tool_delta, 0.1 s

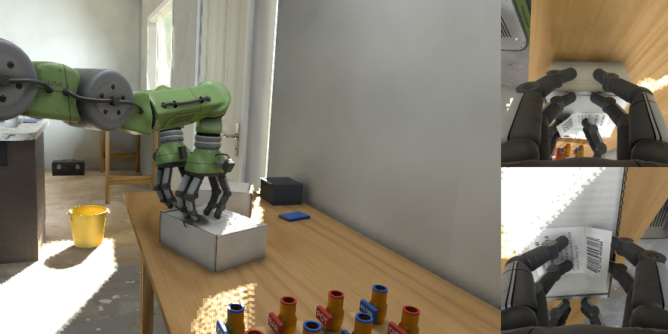R -93 277 944, -2 100 -3, -73 -4 -68, 41, tips 18 -27 146, 18 30 146, -18 31 147, -18 -25 146. L -163 281 1049, 19 96 -20, 73 0 68, 20, tips 18 18 147, 18 -18 147, -18 -19 147, -18 16 147. Base. Camera 372, 1 17 99, 100 -6 0

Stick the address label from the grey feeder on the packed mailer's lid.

R499500505487500500533t500490501i500524498m500509500r500486501 L503499511500502500501t499500500i500500501m500503502r500505501 B500500500
